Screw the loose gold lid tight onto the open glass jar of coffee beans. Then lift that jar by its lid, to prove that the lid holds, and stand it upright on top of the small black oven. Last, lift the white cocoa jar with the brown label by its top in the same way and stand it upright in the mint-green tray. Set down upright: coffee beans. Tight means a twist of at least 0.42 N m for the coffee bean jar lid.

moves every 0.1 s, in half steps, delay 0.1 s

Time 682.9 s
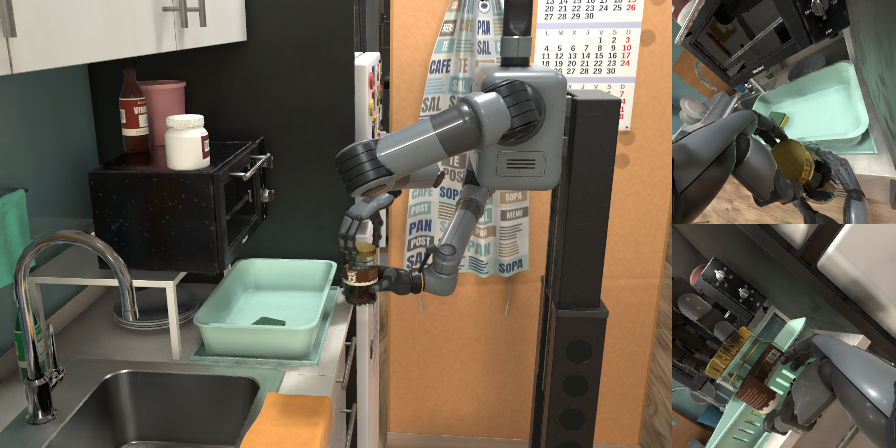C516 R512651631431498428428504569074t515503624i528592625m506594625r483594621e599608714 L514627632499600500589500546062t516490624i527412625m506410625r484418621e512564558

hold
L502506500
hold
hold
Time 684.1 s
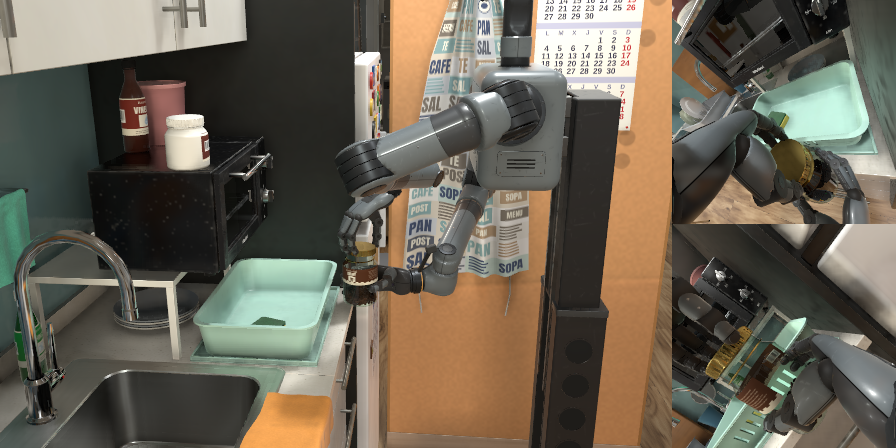C516 R512651631431498428428504569074t514503624i528592625m506594625r483594621e599608713 L514626633502600501589498546062t516490624i527412625m506410625r484418621e512564557

L496494498503500490500
L496494498501500492500
hold
hold
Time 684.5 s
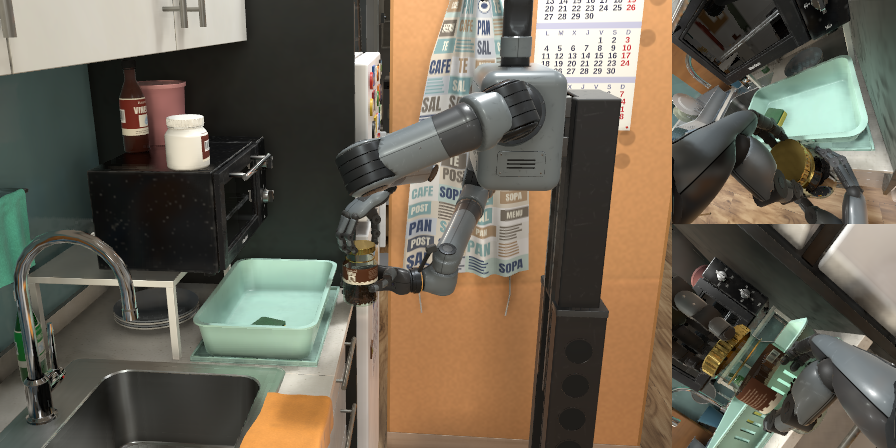C516 R512651631431498428428504569074t514503624i528592625m506594625r483594621e599608714 L513625632507600502589493546062t516490624i527412625m506410625r484418621e512563555

hold
L500500500
L500504500
L500506500
L502506500
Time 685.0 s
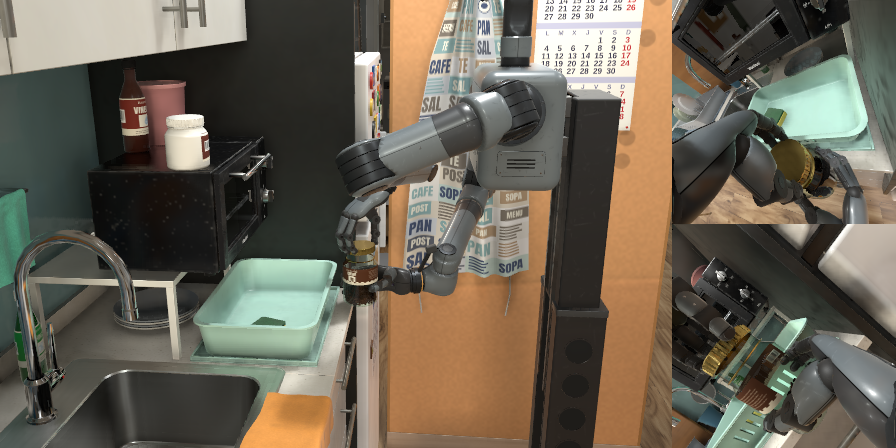C516 R512651631431498428428504569074t514503624i528592625m506594625r483594621e599608714 L513626632507600502589493546062t516490624i527412625m506410625r484418621e512564555

L502506500
L500506500
L500506500
L502506500
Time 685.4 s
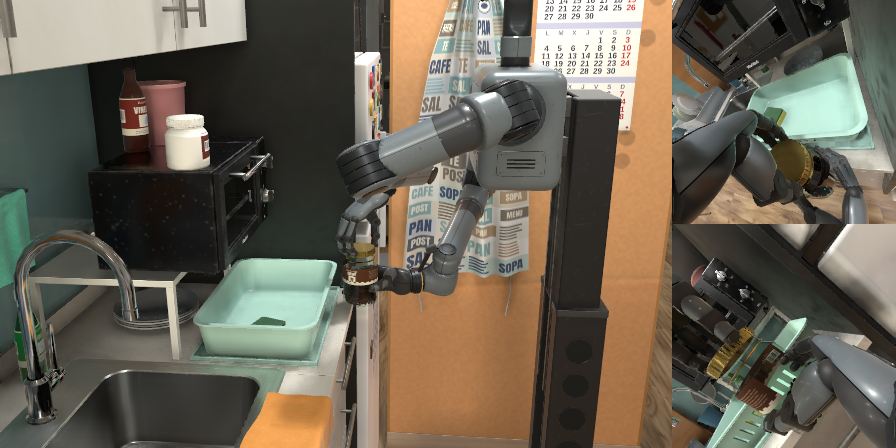C516 R512651631431498428428504569074t514503624i528592625m506594625r483594621e599608714 L513627632507600502589493546062t516490624i527412625m506410625r484418621e513564556

L502506500
L500506500
L500506500
L502506502
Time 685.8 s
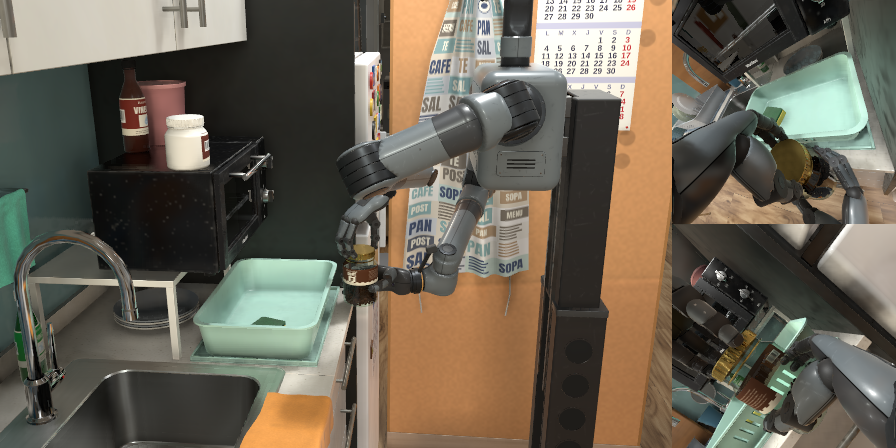C516 R512651631431498428428504569074t515503624i528592625m506594625r483594621e599608714 L513628632507600502589493546062t516489624i527412625m506410625r484418621e513565556

hold
L502504500
hold
hold
